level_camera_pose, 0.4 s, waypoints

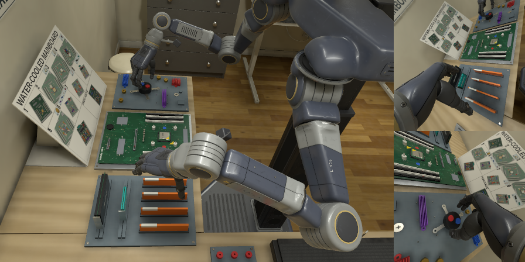R -129 768 1007, 1 100 -1, -59 0 -81, 62, tips 15 8 124, 24 85 125, 6 85 125, -10 40 67, -21 39 59. L -14 633 437, 0 100 0, 75 0 -66, 96, tips 15 12 123, 21 -106 124, 4 -106 125, -13 -107 122, -28 -104 102. Base. Camera 825, 8 72 69, 99 -10 0
R468692502501600499441500419062t500500500i500500500m500500500r500500500l500500500 L496658359500600500575500434096t500500500i500500500m500500500r500500500l500500500 B500500500

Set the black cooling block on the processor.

R467699502500600500440500420062m500499500l500500499
